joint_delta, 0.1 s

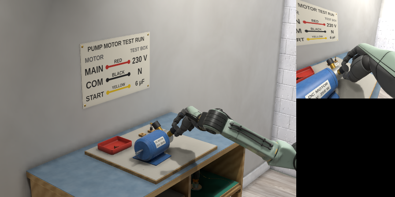R joints -23 4 115 -61 -82 96, 626 15 122, 69 -13 -71, 18 -92 35, 6, tips 8 38 148, 30 73 149, 8 53 90, -13 48 81. Torso joints 609. Base. Camera 38 1484 751, 42 -86 -30, -90 -44 0

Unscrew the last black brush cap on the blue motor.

R501500500501501499494t504521497i499481495m499500500r500500500 B500500500
